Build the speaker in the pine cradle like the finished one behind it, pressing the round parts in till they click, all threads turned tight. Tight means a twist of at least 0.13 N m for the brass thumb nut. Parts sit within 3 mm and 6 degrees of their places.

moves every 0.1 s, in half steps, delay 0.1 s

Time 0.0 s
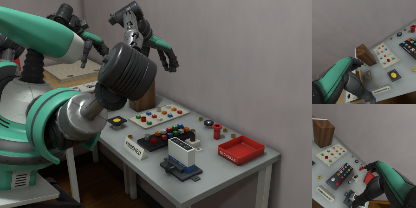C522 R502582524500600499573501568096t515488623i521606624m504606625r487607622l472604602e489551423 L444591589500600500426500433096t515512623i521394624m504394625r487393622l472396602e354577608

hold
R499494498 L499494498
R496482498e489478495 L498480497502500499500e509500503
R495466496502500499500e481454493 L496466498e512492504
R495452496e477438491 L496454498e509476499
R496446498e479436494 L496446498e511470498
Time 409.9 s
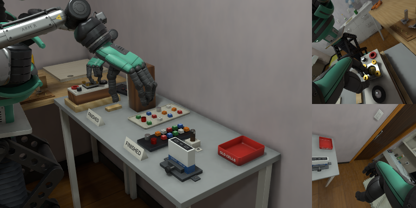C522 R487573443500600500598500480060t515509624i521584625m504584625r488585622l473587609e392543406 L432630647500600500569500572017t515470624i524439625m505437626r490457556l478458551e374559644

L498494501m501497500r500502507l501502506
L498482501l500500503
L500476500500484500500l500500503
L499484498500444500500r500500502l500500502
L499496498500408500500r500500502e445500511
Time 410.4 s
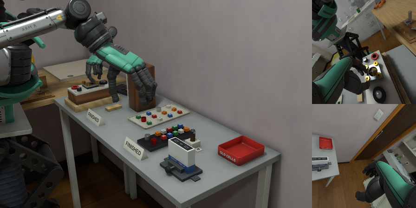C522 R488573443500600500598500480060t515509624i521584625m504584625r488585622l473587609e392543406 L432627647500600501562499578024t515473624i524434625m506433626r490459563l478460557e373559645

L496500501498392501500r500500502
L497500502500390500500r500500502l501500501
L497500499500390500500
L499498498499390498500l500501501e395496493
L499498498499390498500l500501501
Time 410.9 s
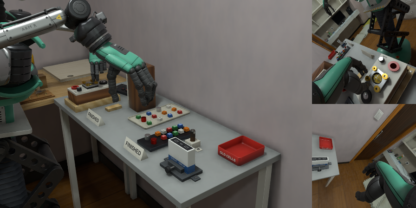C522 R487573443500600500598500480060t515509624i521584625m504584625r488585622l473587609e392543406 L431627647499600501470499595024t515473624i524434625m506433626r490460566l479460559e353559646

L499498498499392498500
L498500497500394500500
L499500498500398500500
L501500497502406499500
L501498497502414499500
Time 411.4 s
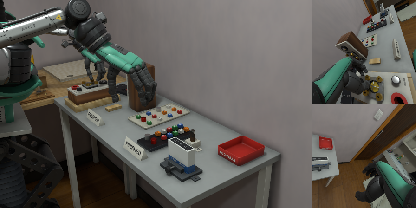C522 R487573443500600500598500480060t515509624i521584625m504584625r488585622l473587609e392543406 L430627648499600500404499530024t515473624i524434625m506433626r490460566l479461560e330560641

L501498497500418500500
L501500497500420500500
L502500499500418500500
L502500499502412499500
L503498501502404499500
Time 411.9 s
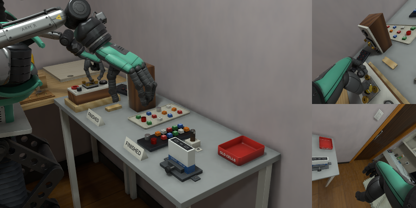C522 R487573443500600500598500480060t515509624i521584625m504584625r488585622l473587609e392543406 L430626647499600499410499456024t515473624i524434625m506433626r490460566l479461560e324560639

L503500501500398500500
L501500502501394502500e590494531
L502500503502392503500
L502498503502390503500
L500502500499390503500
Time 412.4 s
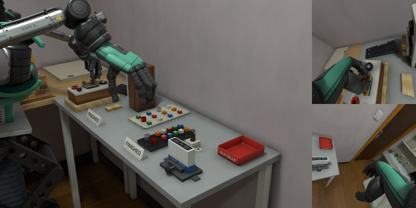C522 R487573443500600500598500480060t515509624i521584625m504584625r488585622l473587609e392543406 L431626647501600499483500401024t515473624i524434625m506433626r490460566l479461560e342559645

L501498502499390503500e605500502
L503498501501390504500
L503498501501390504500
L501500497499418503500
L499500498499462503500
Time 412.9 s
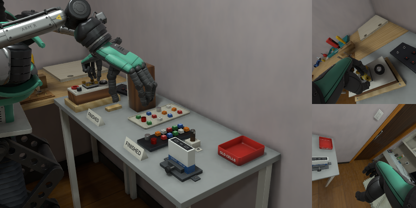C522 R488573443500600500598500480060t515509624i521584625m504584625r488585622l473587609e392543406 L432626647501600500573500432024t515473624i524434625m506433626r490460566l479461560e367561646

hold
hold
L500500500
L503506501
L504512502
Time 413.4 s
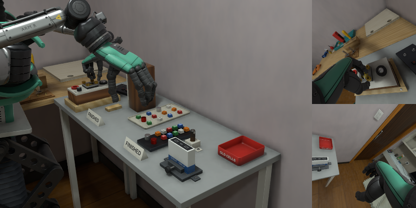C522 R487573443500600500598500480060t515509624i521584625m504584625r488585622l473587609e392543406 L432627647500600500579500438024t515473624i524434625m506433626r490460566l479461560e370562645

L501516502
L500516500t500497500i500502500m500503500
L497510499t500495500i500504500m500506500
Lt500495500e498494501
Lt500495500i500504500m500506500
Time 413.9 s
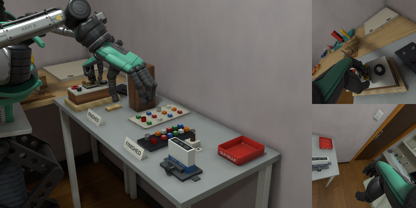C522 R487573443500600500598500480060t515509624i521584625m504584625r488585622l473587609e392543406 L432630647500600500579500438017t515469624i524436625m506437626r490460566l479461560e371563645

Lt500496500i500504500m500506500
Lt500501500i500504501m500506500
L500500500499506498500i500504500m500501499
L500500500499544498500i500506500
L500500500500584500500t500498500i500504500m500502499
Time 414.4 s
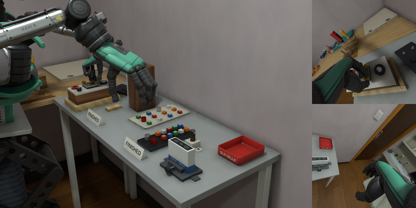C522 R487573443500600500598500480060t515509624i521584625m504584625r488585622l473587609e392543406 L432630647500600500575499434012t515469625i524442626m507441626r490460566l479461560e370562645

L498500501500604500500t501492498i499504498m500506498r500500499l500500499e431484508
L499500498499608498500t501487496i498505497m499508497r500500497l501500497
L499500498499608498500t501483495i498507497m499509497
L499500498499608498500t501485495r500500497
L499498498499610498500i498508497r500500497l501499497
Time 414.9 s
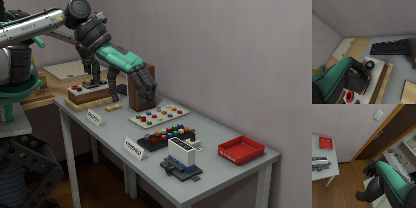C522 R487573443500600500598500480060t515509624i521584625m504584625r488585622l473587609e392543406 L431630647500600499489499401008t516466624i524443626m506444626r490460563l479461557e351560646

L497498499499608498500t500486496m500508496
L499500498501604497500t500487496r500500497
L499500498499598498500r500500497l500500498
L497500499499590498500
L497500499499582498500t500487496r500499497l500500498
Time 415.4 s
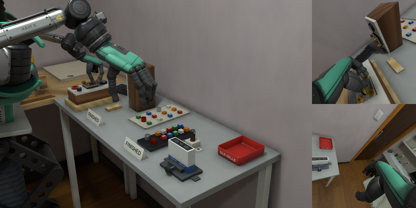C522 R487573444500600500598500480060t515509624i521584625m504584625r488585622l473587609e392543406 L431630647499600500413499451008t515466624i524442625m506443626r490460559l479460553e328560641

L497500499497578499500
L497500499497578499500
L497500499497578499500r499499499l500499499
L497500499497578499500
L497498499497586499500
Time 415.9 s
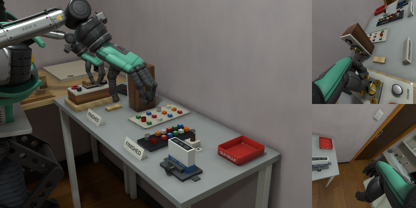C522 R488573443500600500598500480060t515509624i521584625m504584625r488585622l473587609e392543406 L431630648500600501402499522008t515466624i524442625m506443626r490459557l479459552e327560640

L499498498498596501500t499487496r500499499l500499499e567496525
L499498498498602501500
L498498501498608501500
L498498501498610501500
L500498500498608501500e603498506
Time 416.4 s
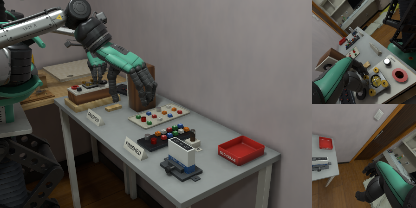C522 R488573443500600500598500480060t515509624i521584625m504584625r488585622l473587609e392543406 L431630648500600501457499590008t514466624i524443625m506443626r490458556l478458551e345560645

L500498500498608501500t501489497i499506498r500499500
L500498500500608500500t501491497i499505498m500508496
L500500500500608500500e582496489
L500498500500604500500t500493498i499504499m500506497
L498498501501570502500t500497499i500501500m500502499
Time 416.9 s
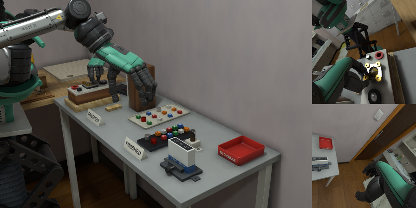C522 R488573443500600500598500480060t515509624i521584625m504584625r488585622l473587609e392543406 L431630647500600500553500585009t514467624i524443625m507443625r490457556l478458551e369560645

L498498501501528502500t499500500i500499500m500499500
Lt500501500i500499500m500499500
Lt500501500i500498500m500498500
L500500500t500502500i500497500m500498500
Lt500505500i500494500m500494500r500501501l500500501
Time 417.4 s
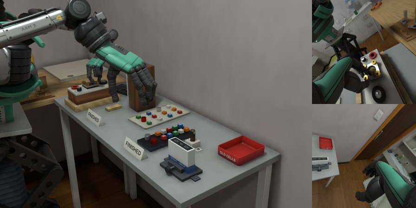C522 R487573443500600500598500480060t515509624i521584625m504584625r488585622l473587609e392543406 L431630647500600500570500571013t514469625i524441625m507441626r490457556l478458551e374559644

Li500493500m499491500r500502503l500501503
Lt501502500m500493500r500503504l501503504
L500492500m500497500r500501506l500501504
L500478500m500501500r500501504l500501502
L500476500500476500500l500500502
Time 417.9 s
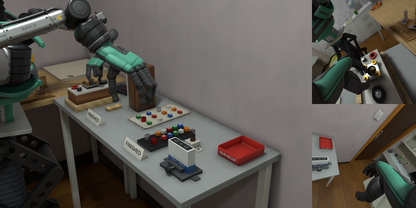C522 R487573443500600500598500480060t515509624i521584625m504584625r488585622l473587609e392543406 L431629647500600500570500572025t515473625i524434625m506432626r490460561l478460555e374559644

L497488499500434500500r500500502e462492508
L497498499500404500500r500500502l501500502
L498498501500392500500r500500502
L498500501499390498500r500500502l500500502
L497498499499390498500r500500502l500500502
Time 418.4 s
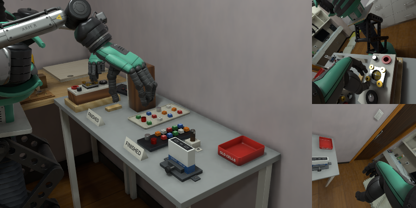C522 R488573444500600500598500480060t515509624i521584625m504584625r488585622l473587609e392543406 L431627648499600501506499600024t515473625i524434625m506434626r490460564l479460557e363558646

L496498498500390500500
L498500497500390500500
L499500498499392498500
L499498498499394498500
L499498498500400500500
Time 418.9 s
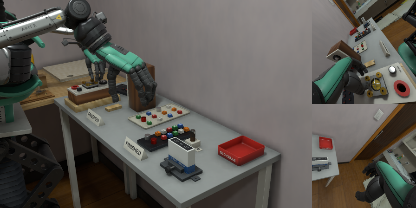C522 R487573443500600500598500480060t515509624i521584625m504584625r488585622l473587609e392543406 L431627648499600500419499559024t515473625i524434625m506434626r490460566l478461559e337559644

L501500497502410499500
L502500496502416499500
L502498496500418500500
L501498497500420500500
L500500500500418500500
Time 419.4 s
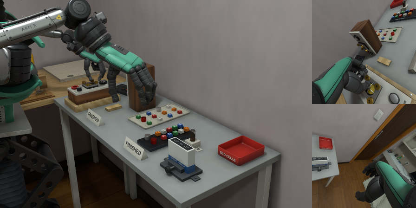C522 R487573443500600500598500480060t515509624i521584625m504584625r488585622l473587609e392543406 L431627647499600499402499483024t515473625i524434625m506434626r490460566l478461559e324559639

L502500499502410499500
L503500501503404501500
L503498501501398502500e572500529
L503500501501392502500
L502498503501390502500e612486527
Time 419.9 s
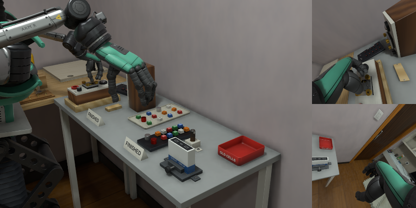C522 R487573443500600500598500480060t515509624i521584625m504584625r488585622l473587609e392543406 L431626646500600499449499414024t515473625i524434625m506434626r490460566l478461559e332560642

L501502502501390502500
L502498503502390503500
L502500499501390504500
L500498500499390503500
L500498500499394503500e574508492
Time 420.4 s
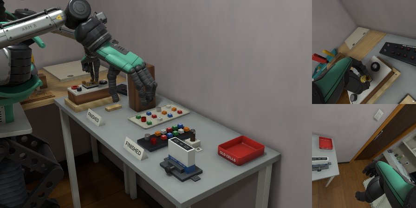C522 R488573443500600500598500480060t515509624i521584625m504584625r488585622l473587609e392543406 L432627647502600500545500411024t515473625i524434625m506434626r490460566l478461559e360559646

L502500499499426503500
L502500499499468503500
hold
hold
L500504500
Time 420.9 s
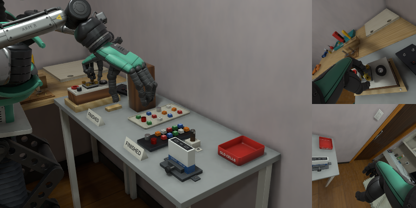C522 R487573443500600500598500480060t515509624i521584625m504584625r488585622l473587609e392543406 L432627647500600500579500438024t515473625i524434625m506434626r490460566l478461559e370560645

L501510502
L501516502
L501516502t500497500i500503500m500504500
L498510501t500494500i500505500m500506500
Li500505500
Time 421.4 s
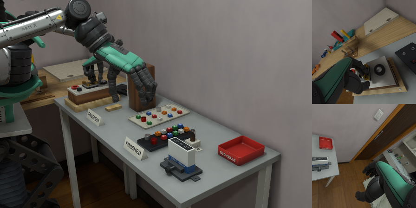C522 R488573443500600500598500480060t515509624i521584625m504584625r488585622l473587609e392543406 L432630647500600500579500438021t515471625i524435626m506436626r490460566l478461559e371561645

Lt500495500i500506500m500506500
Lt500499500i500506500m500506500
Li500506500m500506500
L500500500500508500500m500501499
L500500500499544498500t501492498i499502499m500503498r500500499
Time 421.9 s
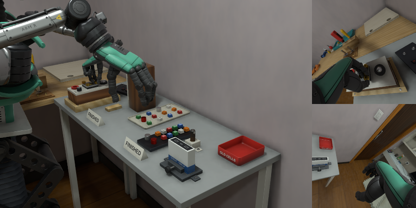C522 R487573443500600500598500480060t515509624i521584625m504584625r488585622l473587609e392543406 L431630647500600500578500438011t515468625i524442626m506442627r490460566l478461559e371562645

L500500500499584498500t501486496i498504498m500505497r500500497l501500498
L497500499500604500500t501483494i498506497m500508496e426488508
L497500499500608500500t501484495r500500497l501500497
L497500499500608500500r500500497
L497500499499608498500r500500497l500500498
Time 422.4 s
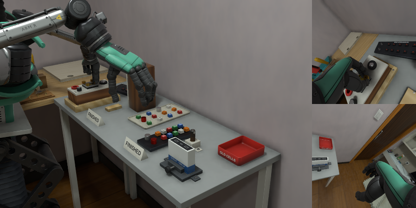C522 R488573443500600500598500480060t515509624i521584625m504584625r488585622l473587609e392543406 L431630647500600500509500400008t516466624i524442625m507442626r490460563l479460556e356560646

L497498499499610498500t500486495r500500497l500500498
L497498499499608498500
L497500499499604498500i498508497r500500497l500499498
L499500498499598498500
L499500498499590498500t499487496m499509496r500499498l500499498
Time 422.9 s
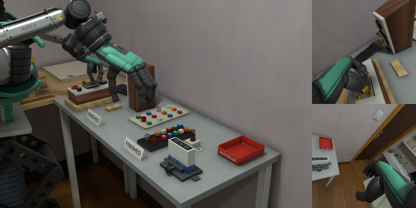C522 R487573444500600500598500480060t515509624i521584625m504584625r488585622l473587609e392543406 L431630647499600500422499438008t516465624i524441626m507442626r491460559l479460553e330560642

L497500499499582498500
L498500501499578498500
L498500501497578499500r499499499l500499499
L498498501497578499500
L498500501497578499500
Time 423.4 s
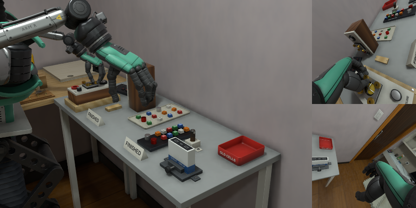C522 R488573443500600500598500480060t515509624i521584625m504584625r488585622l473587609e392543406 L431630648499600501400499508008t515465624i524442625m506442626r490459557l478459552e326560640

L500498500497586499500r500499499
L500498500497596499500e567494525
L500498500497604499500
L500498500500608500500
L500498500500608500500
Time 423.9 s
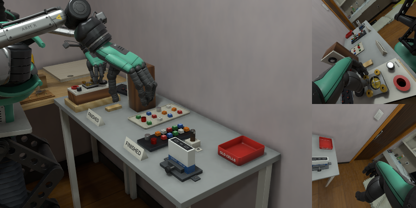C522 R488573444500600500598500480060t515509624i521584625m504584625r488585622l473587609e392543406 L431630648500600501441499581008t515465624i523442625m506442626r490458556l478458551e340559645

L500498500500608500500e604500508
L500498500500608500500t499491497i499505498m500507497r500499499
L500498500500608500500t499490497e592498494
L500498500500608500500t499491497
L498498501500604500500t500492498i500504499m500505498e566494487
